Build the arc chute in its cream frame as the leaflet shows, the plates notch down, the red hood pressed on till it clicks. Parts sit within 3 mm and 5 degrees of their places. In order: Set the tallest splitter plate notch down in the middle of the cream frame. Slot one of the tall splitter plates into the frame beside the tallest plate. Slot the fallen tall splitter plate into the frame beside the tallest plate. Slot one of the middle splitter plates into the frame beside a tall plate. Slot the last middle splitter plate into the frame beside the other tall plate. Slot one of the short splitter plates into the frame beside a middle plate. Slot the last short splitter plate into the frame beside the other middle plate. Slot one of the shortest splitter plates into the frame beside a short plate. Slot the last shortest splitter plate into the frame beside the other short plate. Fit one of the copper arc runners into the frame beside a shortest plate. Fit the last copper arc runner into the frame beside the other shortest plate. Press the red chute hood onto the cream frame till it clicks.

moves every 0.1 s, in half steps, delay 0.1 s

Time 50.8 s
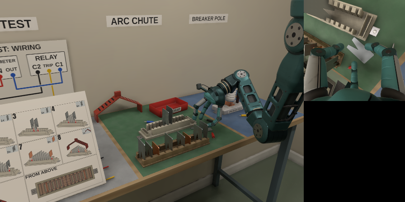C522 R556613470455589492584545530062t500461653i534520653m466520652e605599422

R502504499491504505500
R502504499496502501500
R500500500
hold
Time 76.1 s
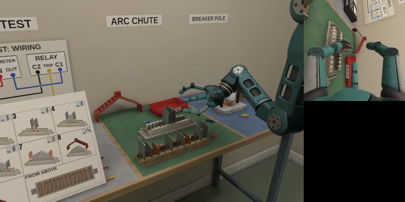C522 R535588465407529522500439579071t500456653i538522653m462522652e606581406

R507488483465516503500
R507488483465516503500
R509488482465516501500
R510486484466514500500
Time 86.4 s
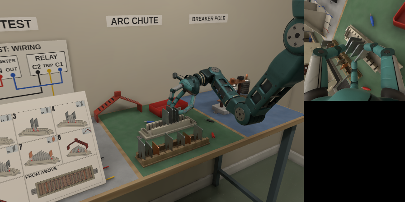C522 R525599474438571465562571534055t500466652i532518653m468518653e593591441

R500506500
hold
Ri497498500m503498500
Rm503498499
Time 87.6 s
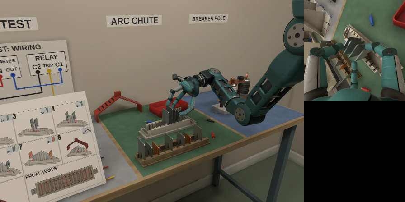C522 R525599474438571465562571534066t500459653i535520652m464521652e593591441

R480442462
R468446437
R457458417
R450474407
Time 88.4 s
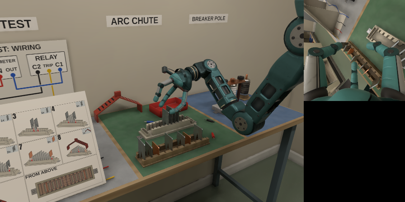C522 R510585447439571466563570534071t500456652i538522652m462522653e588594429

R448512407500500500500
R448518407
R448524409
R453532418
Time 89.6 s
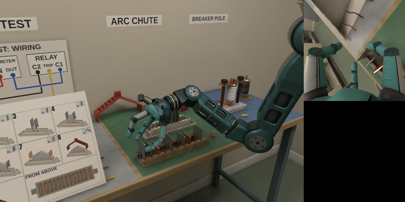C522 R489601410439572466563569535071t500456652i538522652m462522653e590599411

R501502504t500503500i498499500m503498500
R501504504t500508500i493496500m508496500
Rt500512500i490494500m510494500
Rt500502500i498499500m502499499
R500500500t500504499i495497499m506497498
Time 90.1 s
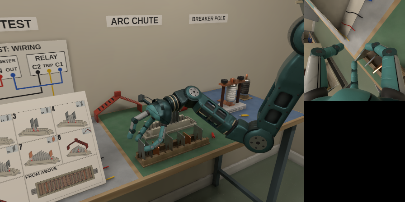C522 R489602411439572466563569535058t500463653i533519652m468519653e590599411

Rt500505498i491495497m510494496
Rt500508498i489493497m511493497
R500496500
R500488500
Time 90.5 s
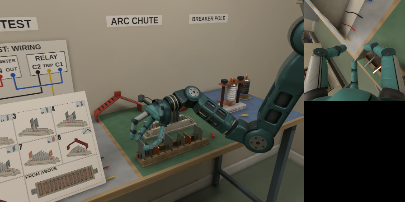C522 R489602411439572466563569535052t500469651i532518652m470517652e590599411

R500474500
R499450504
R500432513
R502430539
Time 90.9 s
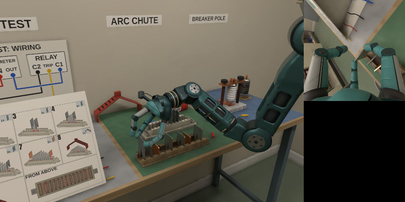C522 R489596411439572466563569535050t500472651i532518652m470517652e588598412

R506440565
R519456586
R531472593
R542488594
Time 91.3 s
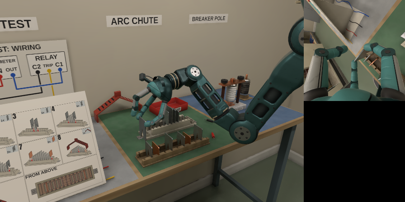C522 R491584423439572466563570535050t500472651i532518652m470517652e581595420

R548498592
R550508591
R545516591
R540524588
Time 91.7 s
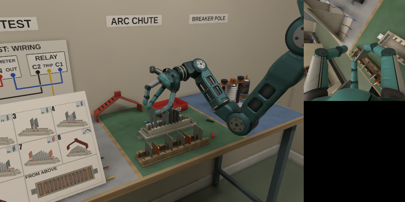C522 R500583443439572466563570534050t500472651i532518652m470517652e583593429

R533528580
R525528566
R516526550
R508518533
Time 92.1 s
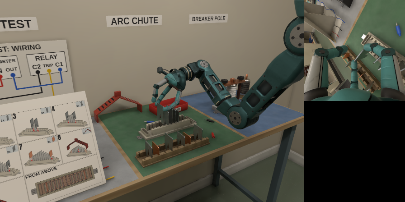C522 R508588460439572466563570535050t500472651i532518652m470517652e585591437

R504512520
R503506510
hold
hold
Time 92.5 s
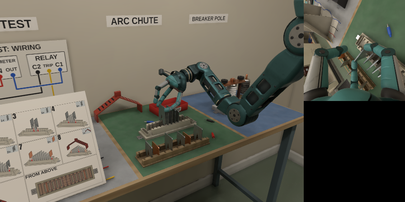C522 R509591465439572466563570535050t500472651i532518652m470517652e586590439

hold
hold
hold
hold
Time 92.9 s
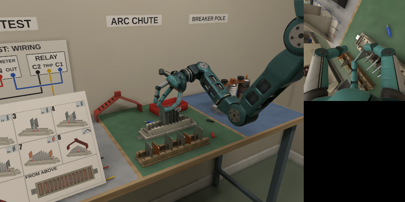C522 R509591465439572466563569535050t500472651i532518652m470517652e586590439

R500500500
R498504501
R498508501
R500512500
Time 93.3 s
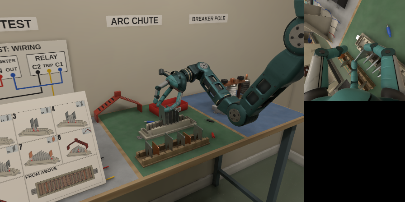C522 R509592465439572466563569535050t500472651i532518652m470517652e586590439

R501516502
R501520502
R502524499
R502524499
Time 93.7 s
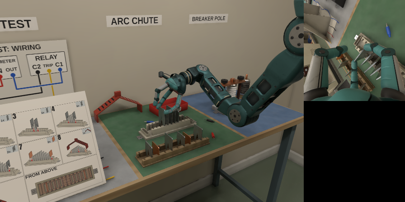C522 R509595465439572466563570535050t500472651i532518652m470517652e586590438

R500520500
R500514500
R500512500
hold
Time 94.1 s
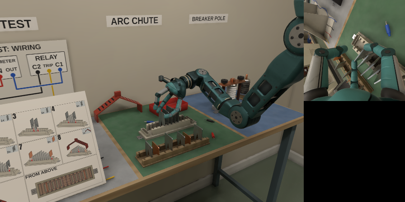C522 R509599465439572466563570535050t500472651i532518652m470517652e587591437

hold
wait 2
Rt500499500
Rt500496500i494497498m505497498
Rt500491502i500500499m499501500
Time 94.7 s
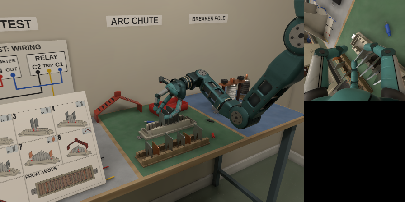C522 R509600465439572466563569535050t500471651i532518652m470517652e587591437

Rt500490502i503502501m496503501
Rt500492502m496503501
Ri503502500m496502500
Ri501501500m498501500
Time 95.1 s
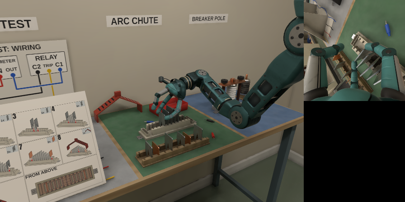C522 R509600465439572466563569535062t500461653i534520653m466520653e587591437

hold
R500496500t500497500i502501500m498501500
R500486500t500496500i503502500m497502500
R502470493
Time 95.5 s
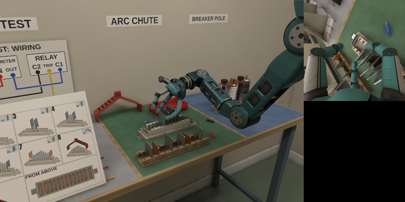C522 R509600465439572466563569535067t500458653i536521652m464521653e587591437

R504456474
R507450448
R508462418
R509480396501500497500
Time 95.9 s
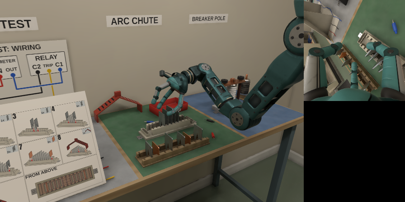C522 R510591458439572467563569535071t500456653i538522652m462522653e587592435

R511500389
R512518391501498497500
R511534402
R510544417499500498500
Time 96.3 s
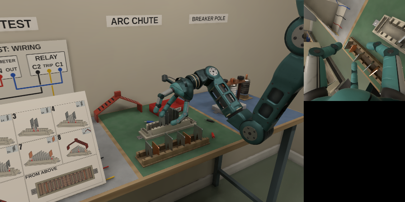C522 R512592435441574467564567536072t500456653i538522652m462522653e592598421

R507548443499500498500
R504548467
R500538487
R499524498
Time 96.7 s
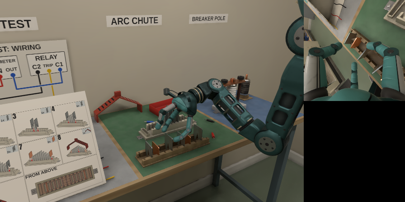C522 R513602424442574467565567536072t500456653i538522652m462522653e600600409

R500510500
hold
hold
hold
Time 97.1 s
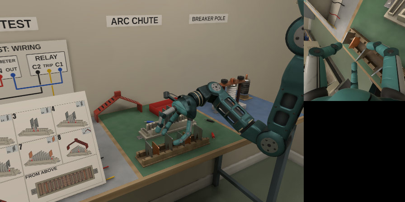C522 R513604424442574467565567536072t500456653i538522652m462522653e602601408

R500502500t500505500i497498500m504498500
Rt500510500i492495500m508495500
Rt500512500i490494500m511494500
Rt500502499i497498499m503498499
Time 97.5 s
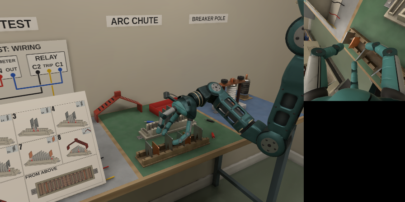C522 R513604424442574467565567536060t500463653i534520653m467519653e602601408

R500500500t500503498i494497498m505497498
Rt500505497i490494496m509495496
Rt500507498i490494497m510494497
R500498500
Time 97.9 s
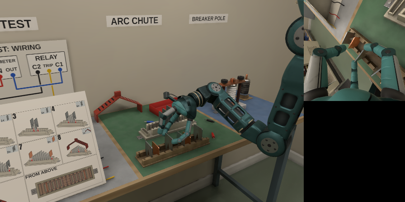C522 R513604424442574467565567536052t500469651i531518652m469518652e602601408

R500488500
R501474502
R500456506
R497442518
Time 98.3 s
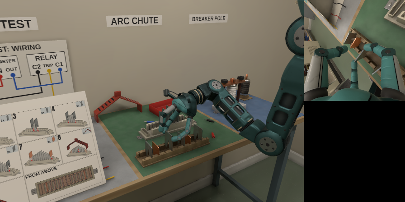C522 R513601424442574467565567536050t500472650i531518652m470518652e601600409

R489444545
R481456573
R478478591
R477496600
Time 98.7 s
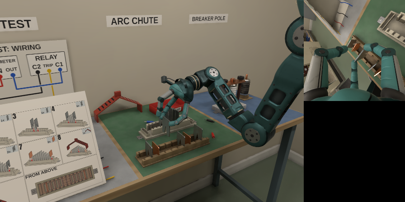C522 R511590435442574467565567536050t500472650i531518652m470518652e593598418

R478508597
R481514588
R485514574
R489512558
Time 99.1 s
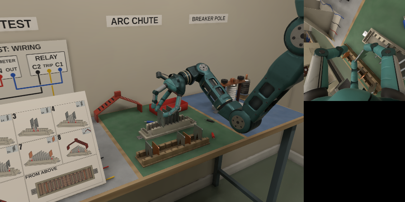C522 R507592455442574467565567536050t500472650i531518652m470518652e586593432

R491508538
R495506523
hold
R501500502
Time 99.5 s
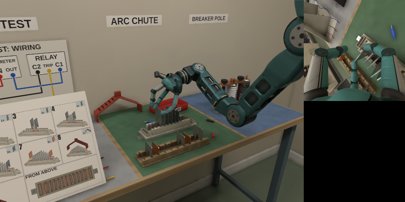C522 R505594462442574467565567536050t500472650i531518652m470518652e584590438

hold
hold
hold
hold
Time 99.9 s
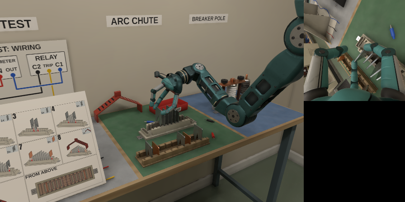C522 R505594462442574467565567536050t500472650i531518652m470518652e584590438

hold
hold
R499504503
R499508503
R499512503
